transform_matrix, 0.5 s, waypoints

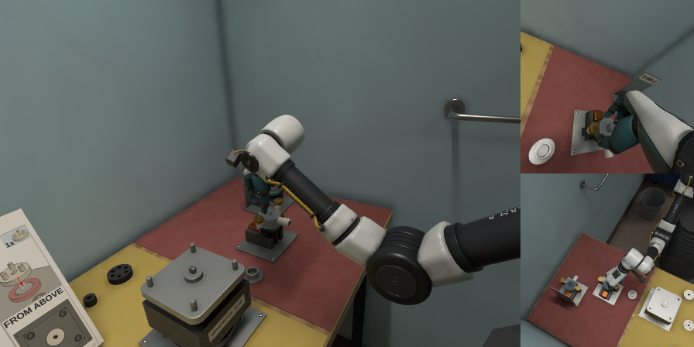R 634 -292 147, 0 0 -100, 88 -48 0, 21, tips 14 22 125, 15 72 125, 7 43 74, -10 40 65, -21 38 58. Base. Camera 232 261 526, 53 -75 -40, -83 -55 -7
matrix: 0.477 0.879 -0.001 0.634 0.879 -0.477 -0.004 -0.292 -0.004 0.002 -1.000 0.147; gripper: 0.021; thumb: 0.014 0.022 0.125; index: 0.015 0.072 0.125; middle: 0.007 0.043 0.074; ring: -0.010 0.040 0.065; little: -0.021 0.038 0.058
base: 0.000 0.000 0.000

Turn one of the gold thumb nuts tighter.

matrix: 0.115 0.993 -0.001 0.634 0.993 -0.115 0.004 -0.338 0.004 -0.001 -1.000 0.151; index: 0.015 0.071 0.125; ring: -0.010 0.040 0.066; little: -0.021 0.039 0.059
